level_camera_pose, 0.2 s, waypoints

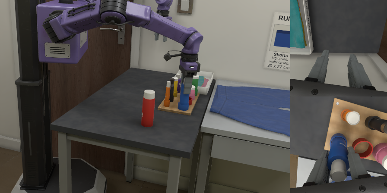R 196 418 1263, 0 100 0, -14 0 99, 37. L 108 305 1787, 0 100 0, -89 0 45, 40. Base. Camera 517, 2 34 94, 100 -7 0
R549604566500600500486500599037 L527576697500600500411500545040 B500500500

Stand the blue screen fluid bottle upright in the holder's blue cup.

R549606566500600500486500599034
